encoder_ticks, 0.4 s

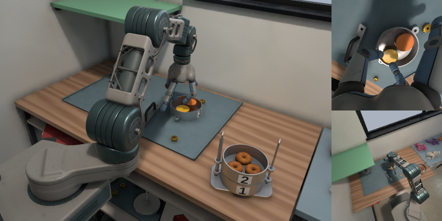R joints 42 -52 34 84 0 63 99, 622 -39 88, 0 0 -100, 0 -100 0, 29, tips 0 -24 158, 124 0 138, 0 24 157, -124 0 138. Torso joints 584. Base. Camera -223 -524 667, 70 46 -55, 56 -83 2
2528,1462,2430,3000,2047,2764,3176,29,0,-24,158,124,0,138,0,24,157,-124,0,138,584,0,0,2048

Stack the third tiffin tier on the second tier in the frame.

2528,1462,2430,3000,2047,2764,3176,106,0,-67,163,103,0,153,0,71,162,-103,0,153,584,0,0,2048
